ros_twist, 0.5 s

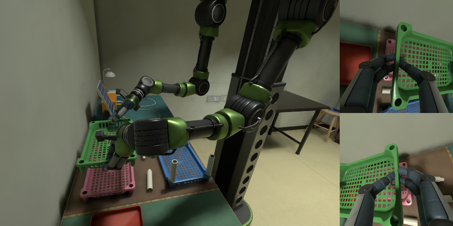R 619 -149 168, 75 3 -67, -24 -92 -31, 1, tips 0 -9 144, 12 11 145, -12 7 146. L 688 108 165, 39 -38 -84, -24 -92 30, 1, tips 0 10 144, 12 -11 147, -12 -4 145. Base. Camera 752 547 538, -48 -77 -42, -87 50 7

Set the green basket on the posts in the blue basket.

right_twist: {linear: {x: -0.178, y: 0.047, z: 0.034}, angular: {x: -0.01, y: -0.02, z: 0.02}}
right_gripper: {position: 0.000}
right_thumb: {thumb_x: 0.000, thumb_y: 0.005, thumb_z: -0.003}
right_index: {index_x: 0.000, index_y: -0.006, index_z: -0.004}
right_middle: {middle_x: 0.000, middle_y: -0.005, middle_z: -0.002}
left_twist: {linear: {x: -0.183, y: 0.050, z: 0.035}, angular: {x: -0.02, y: -0.02, z: 0.02}}
left_gripper: {position: 0.000}
left_thumb: {thumb_x: 0.000, thumb_y: 0.000, thumb_z: 0.000}
left_index: {index_x: 0.000, index_y: 0.003, index_z: -0.002}
left_middle: {middle_x: 0.000, middle_y: -0.003, middle_z: 0.002}
cmd_vel: {linear: {x: 0.000, y: 0.000}, angular: {z: 0.000}}
